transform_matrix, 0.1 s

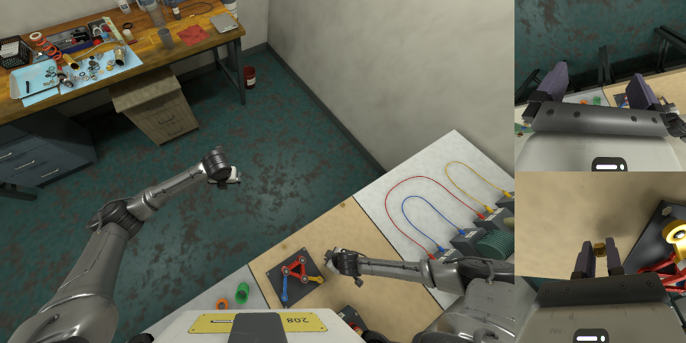R 128 -338 42, 0 0 -100, -77 63 0, 20. L 432 121 266, 0 0 -100, 0 -100 0, 94. Base. Camera 216 -1 927, 37 0 -93, -1 -100 0
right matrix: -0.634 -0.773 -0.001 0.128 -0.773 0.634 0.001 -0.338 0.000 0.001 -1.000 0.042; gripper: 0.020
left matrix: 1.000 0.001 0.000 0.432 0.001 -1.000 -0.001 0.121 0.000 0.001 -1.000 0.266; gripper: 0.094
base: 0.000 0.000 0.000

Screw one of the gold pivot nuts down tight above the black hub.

right matrix: -0.452 -0.892 -0.001 0.127 -0.892 0.452 0.002 -0.288 -0.001 0.002 -1.000 0.078; gripper: 0.012
left matrix: 1.000 0.001 0.000 0.432 0.001 -1.000 0.000 0.121 0.000 0.000 -1.000 0.266
